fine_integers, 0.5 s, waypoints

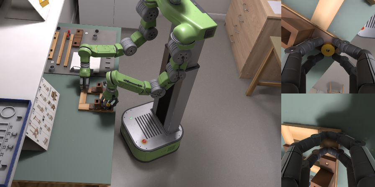R 539 -100 33, 18 37 -91, -40 -82 -41, 0, tips 18 -8 145, 18 5 144, -18 5 144, -18 -8 146. L 457 104 50, 8 -4 -100, -100 -6 -8, 17, tips 18 16 147, 18 -16 146, -18 -16 146, -18 17 147. Base. Camera 945 1208 1579, -36 -55 -76, -89 44 10
53947,-9998,3268,-26588,6199,-1304,0,1823,-797,14533,1842,496,14429,-1842,526,14422,-1842,-754,14577,45677,10420,5048,-22618,21389,-1368,1691,1818,1644,14663,1842,-1647,14641,-1842,-1643,14646,-1842,1651,14653,0,0,0

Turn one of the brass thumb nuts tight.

53913,-9999,2969,-26592,6220,-1277,46,1823,-510,14425,1842,604,14508,-1842,538,14507,-1842,-415,14443,45676,10391,5018,-28205,13891,-1383,0,1818,688,14668,1842,-733,14646,-1842,-729,14651,-1842,731,14660,-25,4,-1
